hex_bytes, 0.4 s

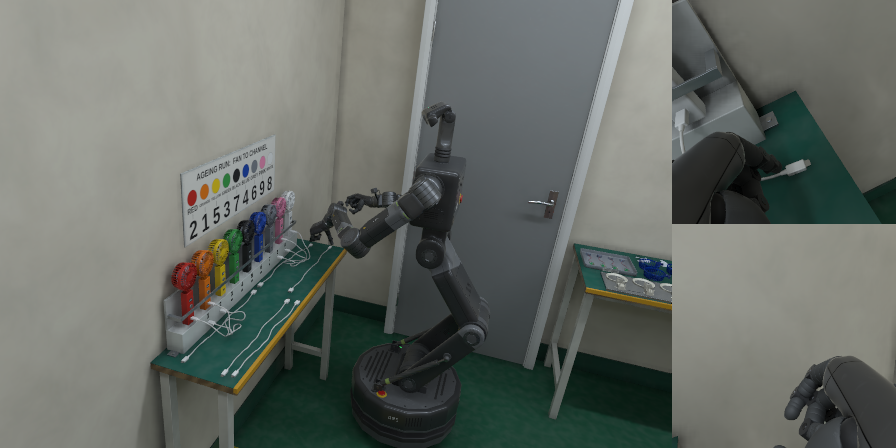R 116 863 2300, -74 67 -9, -41 -34 85, 12, tips 17 28 106, 18 66 108, 6 43 74, -10 40 66, -21 39 59. L -5 976 2145, 15 96 24, 94 -7 -32, 64, tips 15 7 124, 15 -100 126, 7 -44 74, -10 -40 66, -22 -39 59. Base. Camera 1023, 3 38 92, 100 -7 0

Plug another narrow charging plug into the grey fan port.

800800800800800800DDD80080080080080080080080080080080080080080080077261B8068A48068308548007457BF801879804800800800800800800800800800800800800
